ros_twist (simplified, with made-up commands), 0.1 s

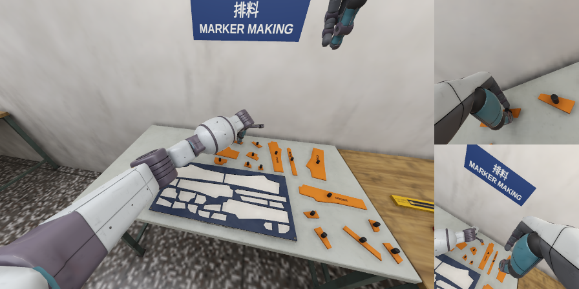R 679 -158 580, 0 0 -100, 100 0 0, 13, tips 21 34 153, 23 82 155, 8 54 93. L 991 33 30, 7 2 -100, -96 -26 -7, 1, tips 21 -42 153, 24 -74 155, 9 -54 93. Base. Camera 220 17 603, 76 15 -63, 20 -98 0

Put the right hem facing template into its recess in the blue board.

right_twist: {linear: {x: 0.000, y: 0.000, z: 0.000}, angular: {x: 0.00, y: 0.00, z: 0.00}}
right_gripper: {position: 0.013}
right_thumb: {thumb_x: 0.000, thumb_y: 0.000, thumb_z: 0.000}
right_index: {index_x: 0.000, index_y: 0.000, index_z: 0.000}
right_middle: {middle_x: 0.000, middle_y: 0.000, middle_z: 0.000}
left_twist: {linear: {x: 0.000, y: 0.000, z: 0.000}, angular: {x: 0.00, y: 0.00, z: 0.00}}
left_gripper: {position: 0.000}
left_thumb: {thumb_x: 0.000, thumb_y: 0.000, thumb_z: 0.000}
left_index: {index_x: 0.000, index_y: 0.000, index_z: 0.000}
left_middle: {middle_x: 0.008, middle_y: 0.000, middle_z: -0.016}
cmd_vel: {linear: {x: 0.000, y: 0.000}, angular: {z: 0.00}}
